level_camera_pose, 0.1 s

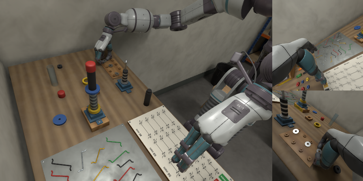R -124 641 895, 9 99 -11, -60 -3 -80, 9, tips 24 36 133, 26 76 136, 9 54 91. L 203 389 220, 0 100 0, 84 0 55, 119, tips 21 13 152, 30 -130 154, 6 -130 154. Base. Camera 644, 8 69 72, 99 -11 0
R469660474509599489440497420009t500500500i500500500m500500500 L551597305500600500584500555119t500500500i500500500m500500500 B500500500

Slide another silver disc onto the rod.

R469660474509599489440497420000t501511496i502489495m500499496
